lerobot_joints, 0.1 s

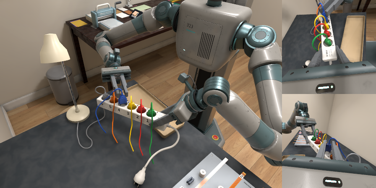R joints 40 54 -54 129 -146 12 27, 576 -67 195, 53 85 2, 84 -53 6, 23. L joints 51 38 -34 124 -100 89 -13, 554 99 146, 22 -61 -76, -97 -20 -12, 55. Torso joints 600. Camera 954 383 708, -55 -51 -66, -68 73 0
{"right_j1.pos": 40.4, "right_j2.pos": 53.9, "right_j3.pos": -53.7, "right_j4.pos": 129.4, "right_j5.pos": -146.3, "right_j6.pos": 12.0, "right_j7.pos": 26.5, "right_grip.pos": 18, "left_j1.pos": 51.3, "left_j2.pos": 37.9, "left_j3.pos": -34.3, "left_j4.pos": 124.3, "left_j5.pos": -100.5, "left_j6.pos": 88.8, "left_j7.pos": -13.0, "left_grip.pos": 43, "t1.pos": 600.4}

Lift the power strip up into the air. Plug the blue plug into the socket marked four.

{"right_j1.pos": 40.0, "right_j2.pos": 53.9, "right_j3.pos": -53.8, "right_j4.pos": 129.3, "right_j5.pos": -146.6, "right_j6.pos": 11.6, "right_j7.pos": 26.4, "right_grip.pos": 10, "left_j1.pos": 50.9, "left_j2.pos": 38.1, "left_j3.pos": -33.8, "left_j4.pos": 124.5, "left_j5.pos": -100.3, "left_j6.pos": 88.1, "left_j7.pos": -13.2, "left_grip.pos": 35, "t1.pos": 599.9}
